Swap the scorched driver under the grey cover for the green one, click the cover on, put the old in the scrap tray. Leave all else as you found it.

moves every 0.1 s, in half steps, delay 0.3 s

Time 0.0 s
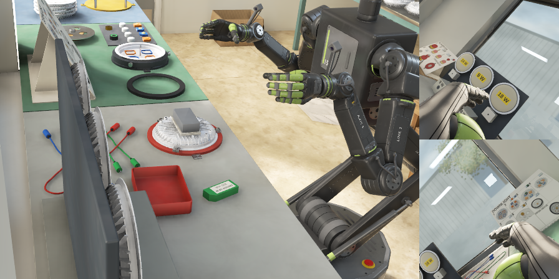C529 R519644698484502401405471515096t515488623i521606624m504606625r487607622l472604602e607696765 L544627564400501503503529596096t515512623i521394624m504394625r487393622l472396602e632697571

hold
B504502503
B514507511
R498500496 B528514521
B540521530
R491500489 L491506489 B548526536
B552528539
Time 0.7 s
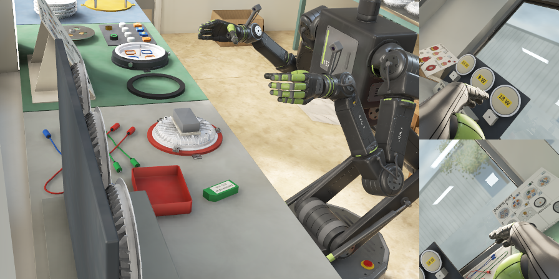C529 R517644694486501401405471513096t515488623i521606624m504606625r487607622l472604602e604696762 L545626560400501500501529596096t515512623i521394624m504394625r487393622l472396602e632698569

B550527538
B544524534
B535519527
B523512518
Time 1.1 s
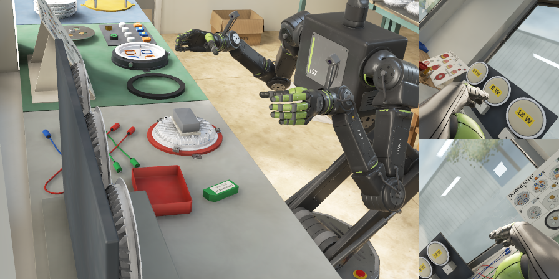C529 R499644661497502400404472502096t515488623i521606624m504606625r487607622l472604602e580696742 L541627531401501490490528595096t515512623i521394624m504394625r487393622l472396602e628698552

B509505507
L504494508
hold
hold
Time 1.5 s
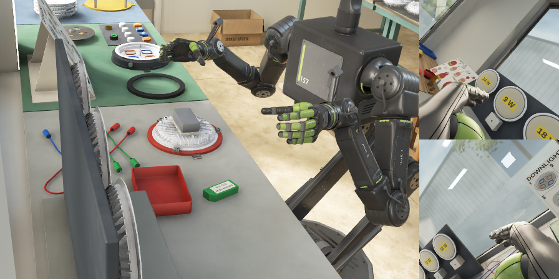C529 R490644639504502400404472495096t515488623i521606624m504606625r487607622l472604602e564696723 L541628512402501483484528595096t515512623i521394624m504394625r487393622l472396602e627697538

hold
hold
hold
hold
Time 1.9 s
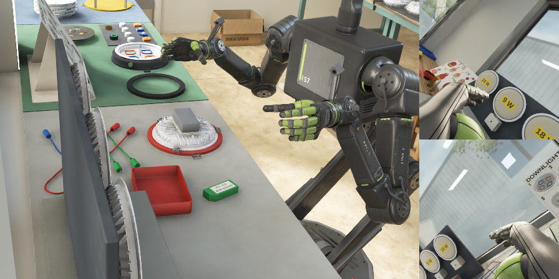C529 R491644641504501400404471496096t515488623i521606624m504606625r487607622l472604602e564696723 L542627514402501483484529594096t515512623i521394624m504394625r487393622l472396602e627698538

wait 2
Li501500500r500508501l500501501
Li502500500m501500500r500538496l502520507
Lm502500500r502563471l505552498
Li502500500r502553450l507562471
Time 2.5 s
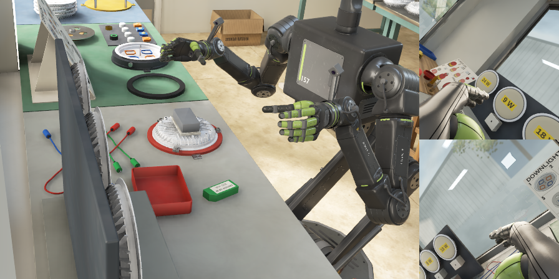C529 R491644641504501400404471496096t515488623i521606624m504606625r487607622l472604602e564696723 L542627514402501483484529594096t515512623i521394624m504394625r487393622l472396602e627698538

Lr502526452l505541452
Lr501504473l502513464
Ll500500483
hold
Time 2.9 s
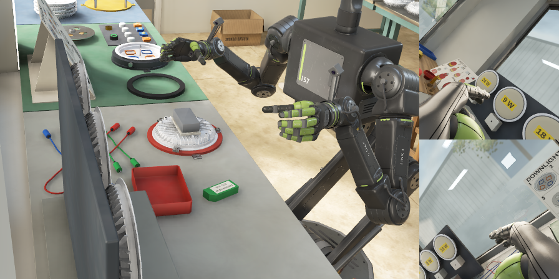C529 R491644641504501400404471496096t515488623i521606624m504606625r487607622l472604602e564696723 L542627514402501483484529594096t515512623i523395624m506394625r489456594l477448599e627698538

Rm500499500 Lr500500499l500499497
Ri498500500m500485500r500492501l500499501 Ll501500498
Ri496500500m500453485r500462496l502480507 Ll501499499
Ri495500500m501445465r502437471l505448498
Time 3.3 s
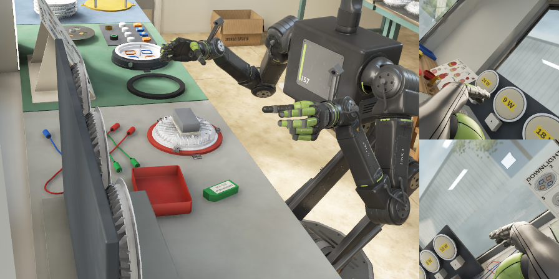C529 R491644641504501400404471496096t515488623i521606624m504606625r487607622l472604602e564696723 L542627514402501483484529594096t515512623i524395624m506394625r490460567l478462562e627698538

Rm502459453r502447450l507438471
Ri498500500m502483465r502474452l505459452
Rm501495483r501496473l502487464
Rl500500483
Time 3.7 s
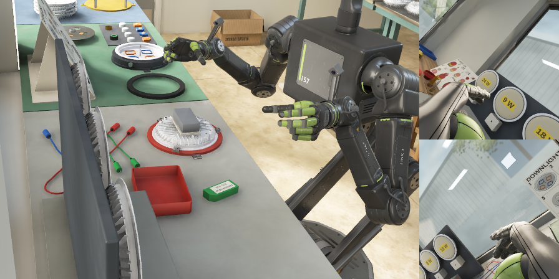C529 R491644641504501400404471496076t515488623i517605624m505553601r488552606l475565607e564696723 L542627514402501483484529594096t515512623i524395624m506394625r490460566l479461560e627698538

Rr500500497
Rm500500499l500501497 L495502504500502497500t500489501i500515501m500512500
Rr500500499l501500498 L485506514497508490500
Rl501501499 L474512530493514483500t500486501i500512500m500512500
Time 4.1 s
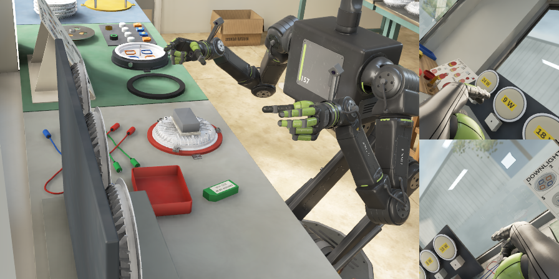C529 R491644641504501400404471496072t515488623i515605624m506544575r490540567l478538563e564696723 L542627514402501483484529594096t515512623i524395624m506394625r490460566l479461560e627698538

L459518547490522473500t500493500
L449524562488530465500t500495500i500503500m500505500e487462456
L441528573486534461500t500496500m500505500e473454452
L438530581486536458500t500491500i500505500r500500499l500500499e454452458
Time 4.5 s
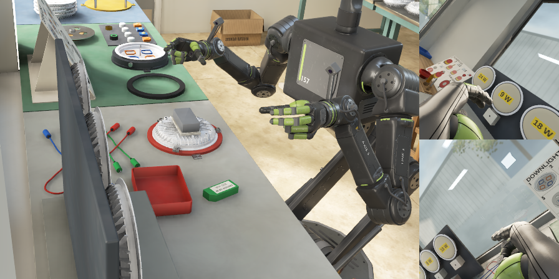C529 R491644641504501400404471496072t515488623i515605624m506544574r490540566l479539560e564696723 L539628517401507488491532594078t515501624i524410625m506406625r490460566l479461560e627696536

L437530585484536457500t500498500i500501500e438452466
L440528588484536457500e426452477
L442528589486536458500e418454488
L444528593486536458500r500500501l500500501e411454498
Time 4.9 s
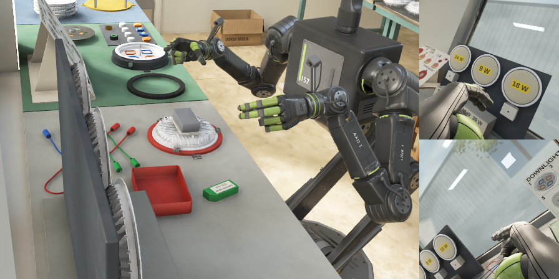C529 R491644641504501400404472496072t515488623i515605624m506544574r490540566l479539560e564696723 L527635533407534509523539589066t515493624i524413625m506412625r490460566l479461560e621688527

L446528594486534461500e407454510
L447528595486534461500
L452526596486532461500
L452526599485532462500
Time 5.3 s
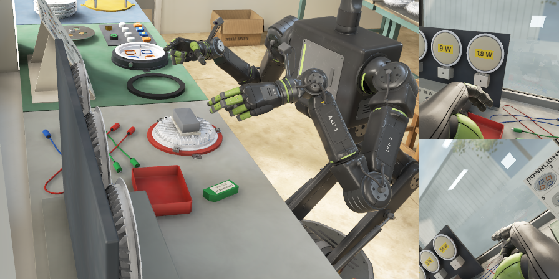C529 R491644641504501400404472496072t515488623i515605624m506544574r490540566l479539560e564696723 L513644556431566528561534572066t515493624i524413625m506412625r490460566l479461560e598675525

L456526601487532464500e419444538
L459526599488532465500e431422525
L465524588489528467500e442408516
L473518569491520474500e455426519
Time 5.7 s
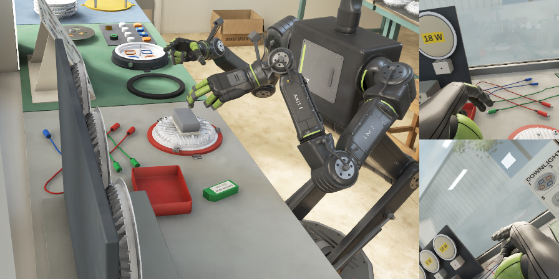C529 R491644641504501400404472496072t515488623i515605624m506544574r490540566l479539560e564696723 L503651578460586533584519551066t515494624i524413625m506412625r490460566l479461560e579664532

L482510546494514484500e468458524
L490504527499508492500e482484519
hold
L500500500
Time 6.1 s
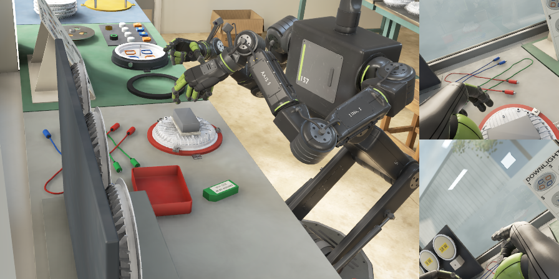C529 R491644641504501400404472496072t515488623i515605624m506544574r490540566l479539560e564696723 L497656595487594531594502534066t515494624i524413625m506412625r490460566l479461560e568649537

hold
hold
hold
hold
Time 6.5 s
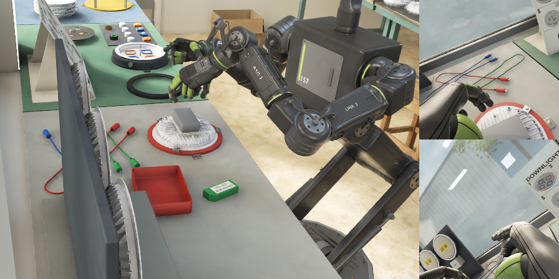C529 R491644641504501400404472496072t515488623i515605624m506544574r490540566l479539560e564696723 L496657597490595531595500532066t515494624i524413625m506412625r490460566l479461560e567649538

L504496498
hold
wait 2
L500510500t500497500i500502500m500502500r500500499l500500499
L500526500t500492500i500504500m500504500r500500498l500500498
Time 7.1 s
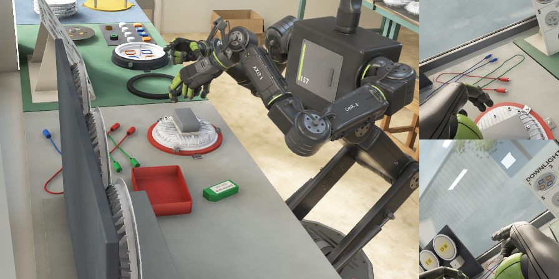C529 R491644641504501400404472496072t515488623i515605624m506544574r490540566l479539560e564696723 L496657597490594531595500532066t515494624i524413625m506412625r490460566l479461560e567649538

L499542502500502500500t500497500i500502500m500502500r500500499l501500500
L497550500t500502500i500499500m501500500r500500501
L499550502t500504500r500500501l500500501
L500542500m500499500
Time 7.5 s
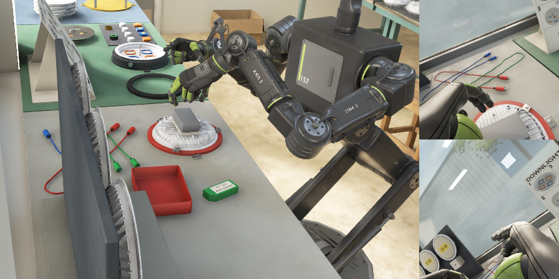C529 R491644641504501400404472496072t515488623i515605624m506544574r490540566l479539560e564696723 L496661597490595531595500532059t515489624i524416625m506415625r490460565l478461559e568651538

L500532500
L501526498
L503514500
hold
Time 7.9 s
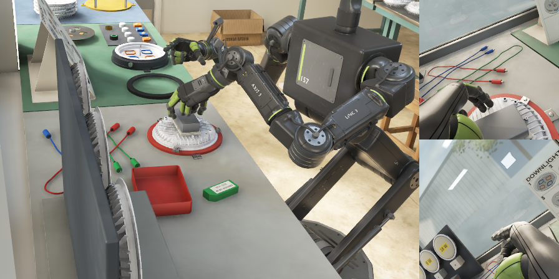C529 R491644641504501400404472496072t515488623i515605624m506544574r490540566l479539560e564696723 L495671598490595531595500531063t515492624i524414625m506414625r490460566l478461560e570657538

hold
Lt500494500i500506500m500506500
Lt500488500i500512500m500512500
Lt500488500i500512500m500512500
Lt500489500i500511500m500511500
